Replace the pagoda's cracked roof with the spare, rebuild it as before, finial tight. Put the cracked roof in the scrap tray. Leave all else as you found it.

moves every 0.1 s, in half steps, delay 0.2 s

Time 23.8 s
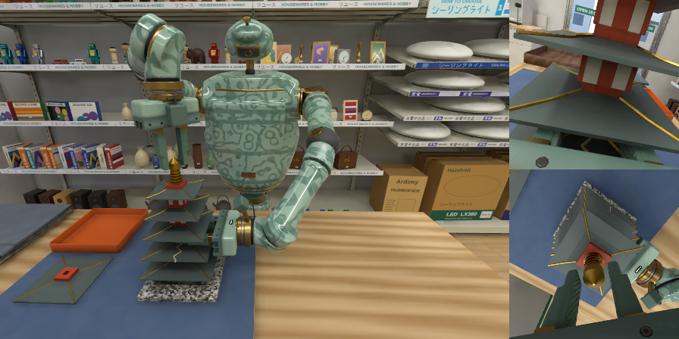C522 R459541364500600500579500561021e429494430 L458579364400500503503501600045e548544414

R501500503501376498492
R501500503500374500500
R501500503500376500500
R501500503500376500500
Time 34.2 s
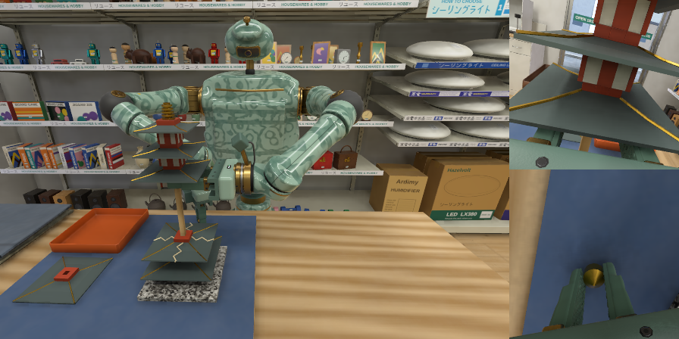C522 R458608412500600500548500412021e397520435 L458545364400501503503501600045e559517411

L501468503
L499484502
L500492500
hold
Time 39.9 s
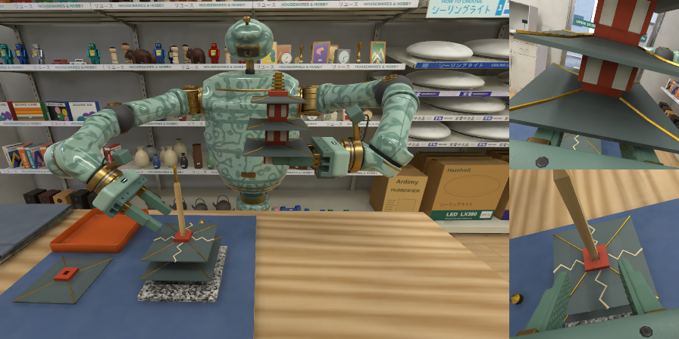C522 R450575365574567498497500400052e396529436 L510534363400501503503501600045e595510422

R539532501
R526524500498502499500
R517514501
hold
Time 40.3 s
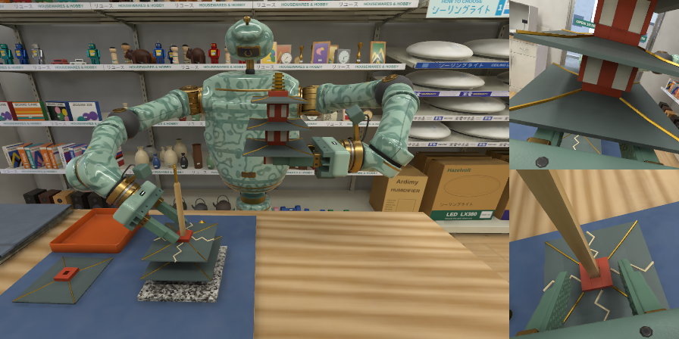C522 R458582364574567498497500400052e400533435 L510534363400500503503501600045e595510422

hold
hold
R499500502500500500460
R499500502500500500460
R500498500500500500460
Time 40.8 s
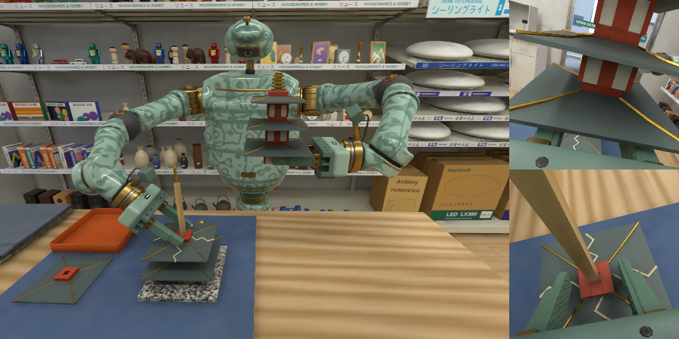C522 R460583364575567497496500400052e401534435 L510534363400500503503501600045e595510422

R502498501500500500490
R501498503500500500490
R499498502500500500490
hold
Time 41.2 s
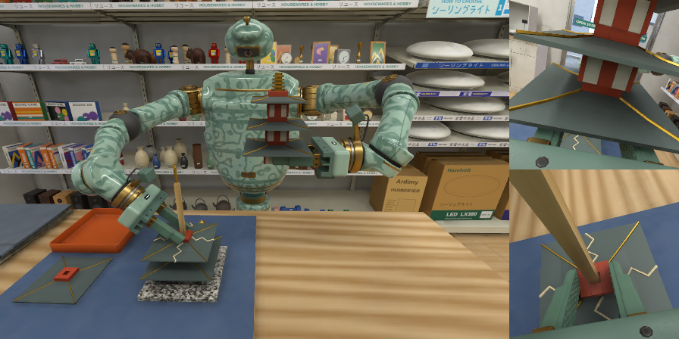C522 R460583364575567497497500400033e401534435 L510534363400500503503501600045e595510422

hold
hold
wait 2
R501484503
R501470503
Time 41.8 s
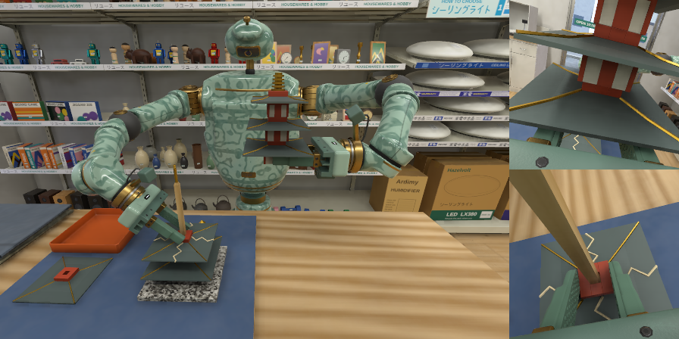C522 R460583364575567497497500400033e401534434 L510534363400500503503501600045e595510422

R499454502
R499440502
R500420500
R499404502
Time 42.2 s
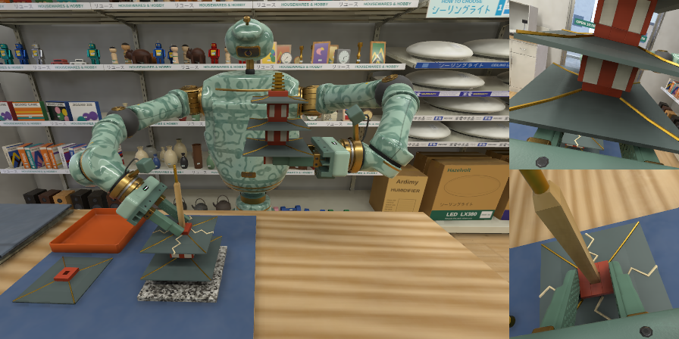C522 R460577364575567497496500400033e399532435 L510534363400500503503501600045e595510422

R499394502
R499392502
R499394502
R499394502
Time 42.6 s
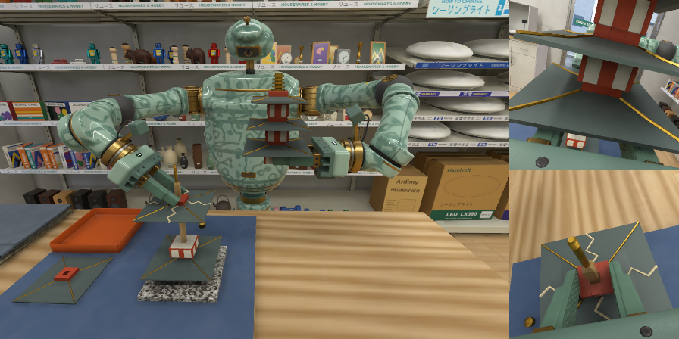C522 R460554364575567497496500400033e398520435 L510534363400500503503501600045e595510422

R497398503
R491408505
R468432519
R440456534
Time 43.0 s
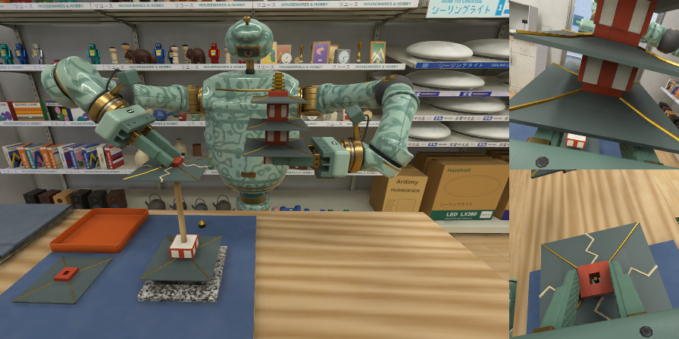C522 R459536364575566497496500400033e399512435 L510534363400500503503501600045e595510422

R412472550e432480548
R395482558500498500500e425484560
R392506561e424506562
R395534560e427524565
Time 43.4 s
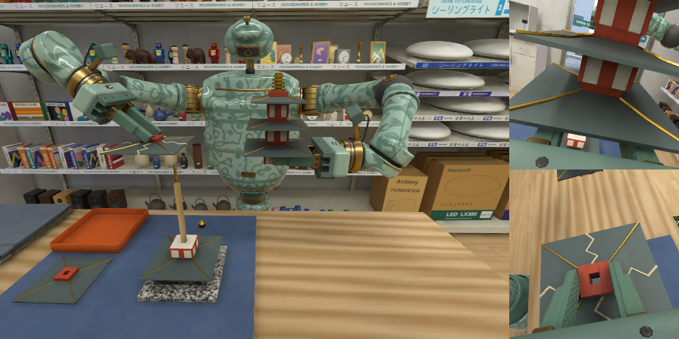C522 R446527372575566497496499400033e391506441 L509534363400500503503501600045e595510422

R404562553
R414580551
R420594547
R423596544
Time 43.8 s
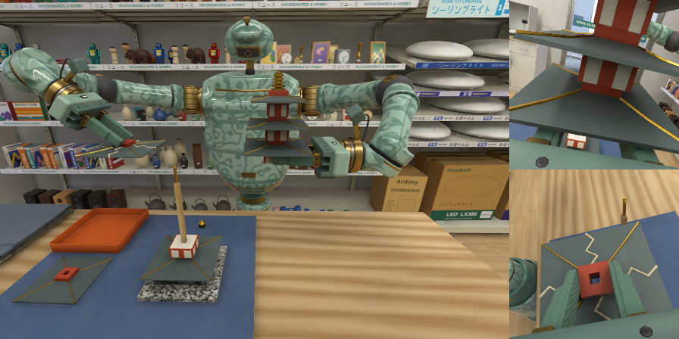C522 R425535383575566497497499400033e377509454 L510534363400500503503501600045e595510422

R424596542
R423596544
R425594544
R426594543
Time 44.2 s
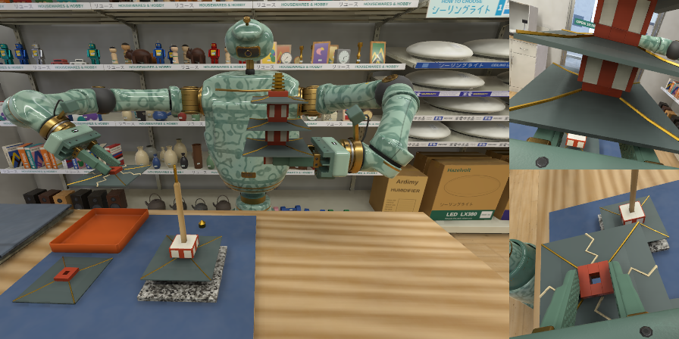C522 R409555392575566497497500400033e368518465 L510534363400500503503501600045e595510422

R427594541
R429594540
R446594531
R462592523e506526492
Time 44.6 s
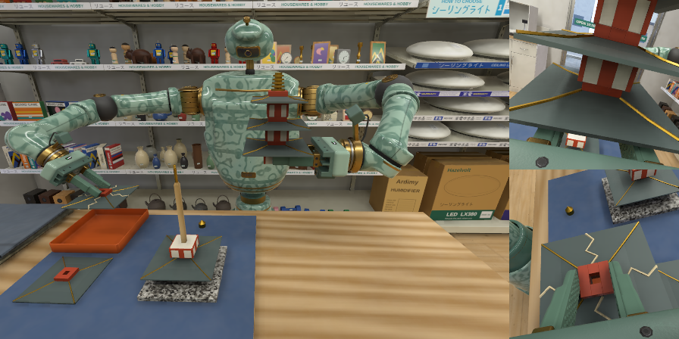C522 R394575401575566498497500400033e365525472 L510534363400501503503501600045e595510422

R482574512
R494550504
R499524502
hold
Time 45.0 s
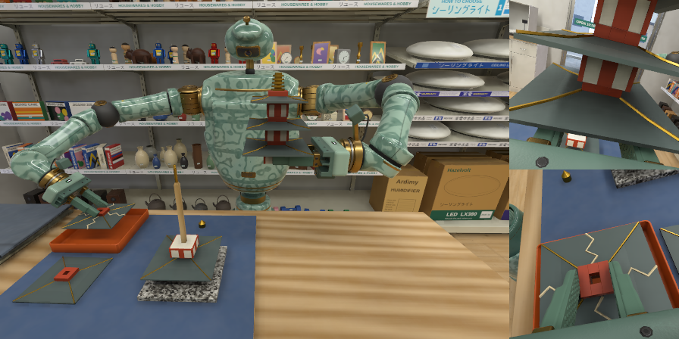C522 R387594405575567498497500400033e366531470 L510534363400500503503501600045e595510422

hold
hold
R502512501
R502530501501500498500
R502542501
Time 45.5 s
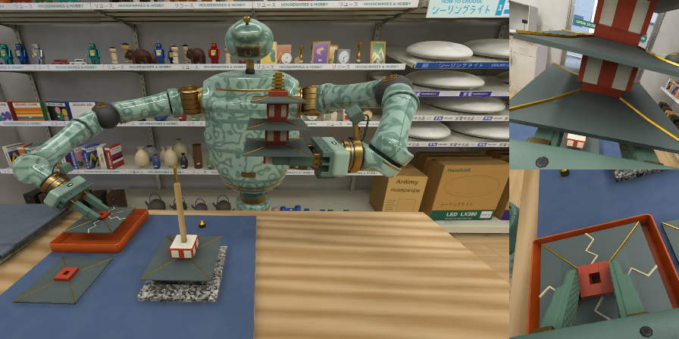C522 R386595405574567498497500400033e366532470 L510534363400500503503501600045e595510422

R499540502
R501532503
R499520502
R500508500
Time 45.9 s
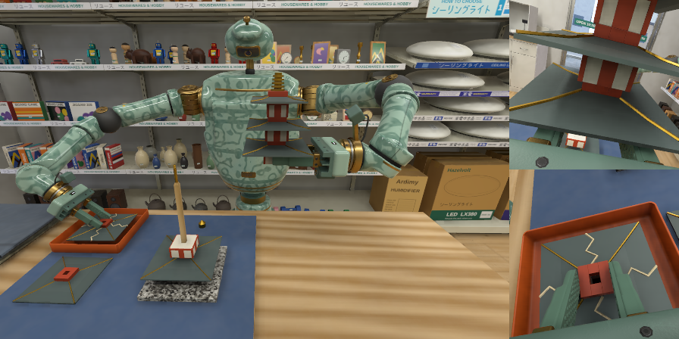C522 R387603405575566498497500400033e368537467 L509534363400501503503501600045e595510422

R500502500500500500519
hold
hold
hold
